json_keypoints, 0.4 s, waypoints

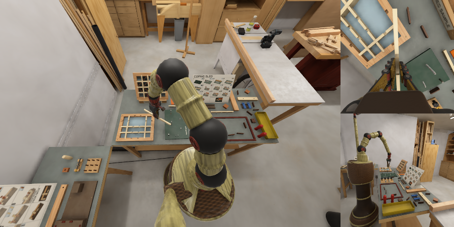R 543 190 996, -7 3 -100, 70 -71 -7, 11. Base. Camera 44 180 1887, 48 -11 -87, -22 -98 0
{"arm": {"points": [551.0, 186.4, 1115.7, 531.6, 200.7, 997.1, 553.6, 178.6, 995.0]}, "base": [0.0, 0.0, 0.000]}

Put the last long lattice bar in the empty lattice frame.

{"arm": {"points": [585.4, 311.9, 1091.0, 563.4, 317.4, 972.7, 581.9, 309.1, 970.7]}}
